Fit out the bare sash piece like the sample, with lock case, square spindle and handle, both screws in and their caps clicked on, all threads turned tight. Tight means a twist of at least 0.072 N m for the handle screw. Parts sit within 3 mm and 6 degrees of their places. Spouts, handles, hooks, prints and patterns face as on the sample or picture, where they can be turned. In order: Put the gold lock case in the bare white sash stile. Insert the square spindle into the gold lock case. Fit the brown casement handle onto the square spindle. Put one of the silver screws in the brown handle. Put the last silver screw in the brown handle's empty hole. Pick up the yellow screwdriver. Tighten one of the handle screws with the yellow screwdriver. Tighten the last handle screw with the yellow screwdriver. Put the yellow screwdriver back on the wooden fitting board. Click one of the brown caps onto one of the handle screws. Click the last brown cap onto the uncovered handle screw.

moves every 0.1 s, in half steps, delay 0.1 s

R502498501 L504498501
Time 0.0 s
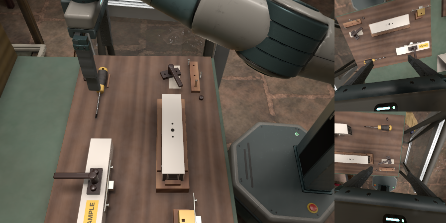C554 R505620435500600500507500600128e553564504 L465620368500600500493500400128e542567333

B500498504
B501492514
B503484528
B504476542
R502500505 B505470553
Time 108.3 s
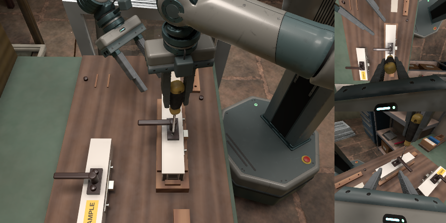C554 R493654386557567452435500424060e490596495 L507637356500600499599500512033e587577325

hold
hold
hold
hold
L503500500500514500500
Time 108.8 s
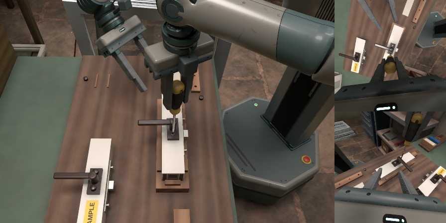C554 R493654386557567452435500424060e490596495 L507637356500600499587501549033e587576325

L503500500500530500500
L503500500500544500500
L503500500500546500500
L503500500500534500500
hold
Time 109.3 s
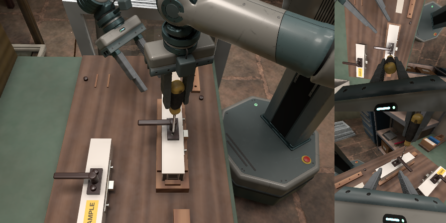C554 R493654386557567452435500424060e490596495 L507637356500600499596500530033e587577325

hold
L503500500500504500500
hold
hold
L503498500500496500500
L503492500500490500500
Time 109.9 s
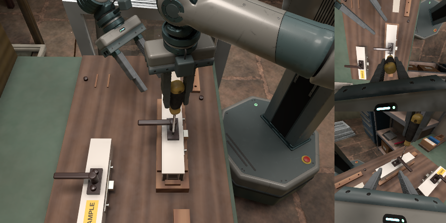C554 R493654386557567452435500424060e490596495 L507637356500600499597501524033e587577325

L501470502
L501442502500490500500
L502422509500466500500
L504420515500432500500
L504434517500400500500e498452532
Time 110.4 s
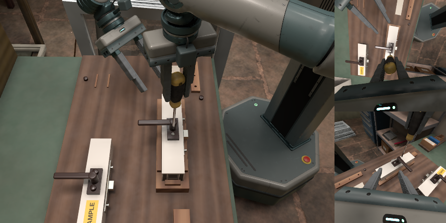C554 R493654386557567452435500424060e490596495 L507628356500600500593500537033e587574327

L504452517500384500500e499456531
L504470517498378501500
L502480519500376503500
L503488520500374503500
L503494520501374502500
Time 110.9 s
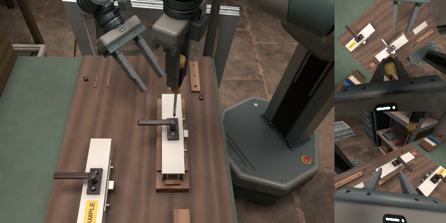C554 R493654386557567452435500424060e490596495 L507621360500600499538501592033e587565332

L505500519500374500500e497474522
L503502520500374500500e499474524
L502506519500374500500e497474525
L503508520501374502500e499476524
L504512517500374500500e499478524
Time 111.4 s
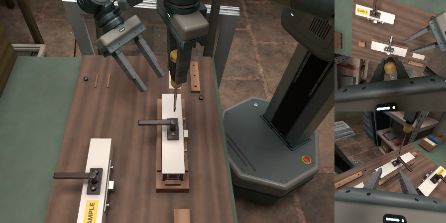C554 R493654386557567452435500424060e490596495 L507621364500600500453500588033e588559336

L504512517500374500500e498476527
L504516517500374500500
L503518520500374500500
L505524519500376500500
L504528517500384500500
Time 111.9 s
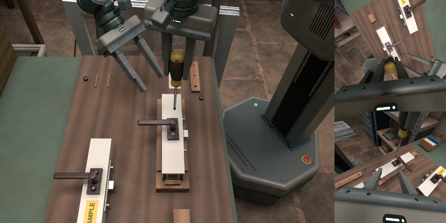C554 R493654386557567452435500424060e490596495 L508625368500600500402500520033e589553341

L504536515500410500500
L503540510500442500500
L502530503500470500500
hold
hold
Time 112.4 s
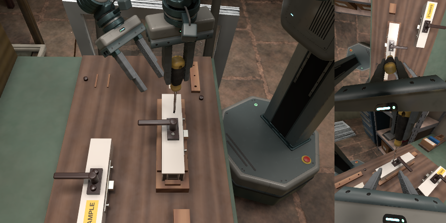C554 R493654386557567452435500424060e490596495 L508632370500600500404500470033e588551344

hold
hold
L500502487500498500500
L498506476
L498512476
L500514484
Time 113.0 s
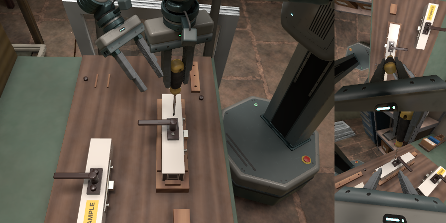C554 R493654386557567452435500424060e490596495 L507633368501600500405501469033e588552344

L502514493
L503512498498500501500
L503508500
hold
hold
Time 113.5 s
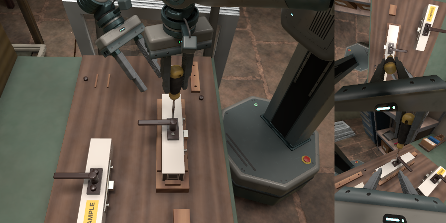C554 R493654386557567452435500424060e490596495 L507636366500600500405499469033e588553342

hold
L503504500502536499500
L503504500500574500500e490526485
L503504500500616500500
L503504500500640500500
L503504500502654499500
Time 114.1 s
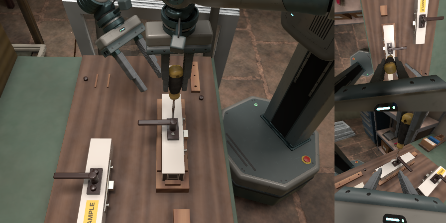C554 R493654386557567452435500424060e490596495 L507636367500600499400500499033e588555340

L503504500502660499500e488550469
L504504499502662499500
L504504499502662499500
L506502501500662500500
L504502499502662499500e488546479
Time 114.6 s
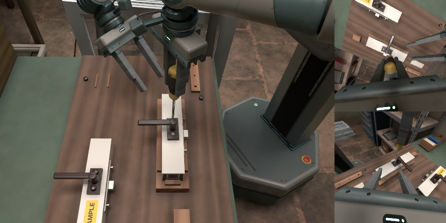C554 R493654386557567452435500424060e490596495 L507636367500600499453500588033e586563334

L504502499502660499500
L504502499502654499500
L503502500500626500500
L503502500500596500500
L503502500500570500500
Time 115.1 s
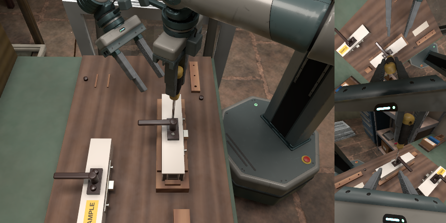C554 R493654386557567452435500424060e490596495 L507636366500600500555500584033e585571330

L503502500500558500500
L503502500500554500500
L503502500502554499500
L503502500502574499500e492516499
L503502500500604500500
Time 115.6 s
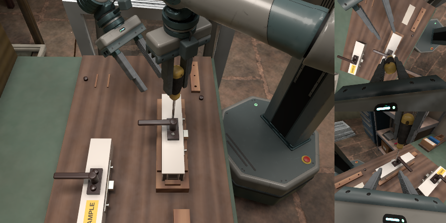C554 R493654386557567452435500424060e490596495 L507636366500600500585501552033e584574329

L503502500500632500500
L503502500500648500500
L503502500500652500500
L503502500500654500500e488530497
L503502500500638500500
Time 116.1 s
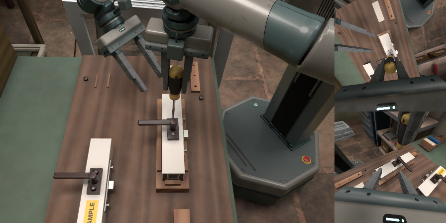C554 R493654386557567452435500424060e490596495 L507636366500600500595500470033e583578328

L503502500500606500500
L503502500500574500500
L503502500500554500500
L503502500500546500500
L503502500500544500500
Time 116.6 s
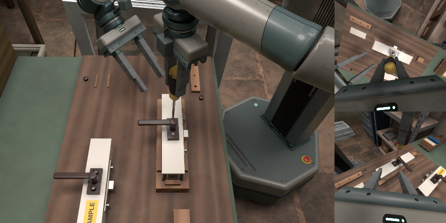C554 R493654386557567452435500424060e490596495 L507636366499600500552500415033e582582327

L503498500499536498500
L503490500
L503484500499494498500
L503484500500454500500
L504488502500412500500e504466512
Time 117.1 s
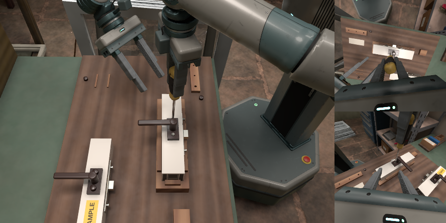C554 R493654386557567452435500424060e490596495 L507635366500600500534500406033e582582327

L504494502500380500500e510452515
L503496500500360500500
L503496500501352502500
L503498500501348502500e506470511
L503498500501348502500
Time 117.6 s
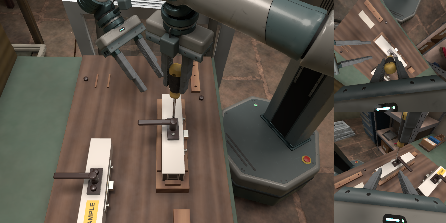C554 R493654386557567452435500424060e490596495 L507634366500600500590500457033e584574329

L503496500500348500500
L504496502500354500500
L501496502500358500500
L501498502500358500500
L501498502500352500500
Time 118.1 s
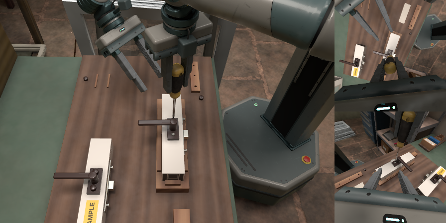C554 R493654386557567452435500424060e490596495 L507634366500600500583500556033e585568331

L503498500500344500500
L503496500498340501500
L503496500498340501500
L503496500498340501500e502464529
L503496500500340500500
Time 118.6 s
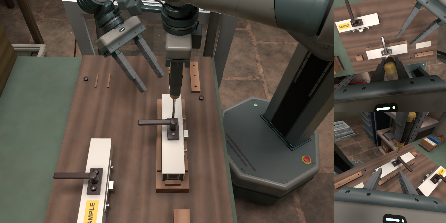C554 R493654386557567452435500424060e490596495 L507634367500600500491500600033e586562335

L503496500500340500500
L503498500500338500500e500460538
L502498499500340500500
L502496499498346501500
L502496499498360501500e497488518
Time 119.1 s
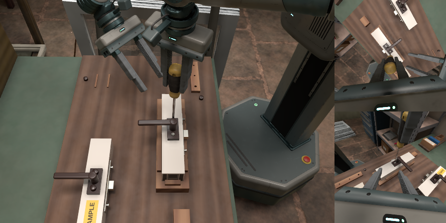C554 R493654386557567452435500424060e490596495 L507634366500600500407500535033e588554341

L503502500498396501500e493508501
L504512499500438500500
L504514499
hold
L503504500
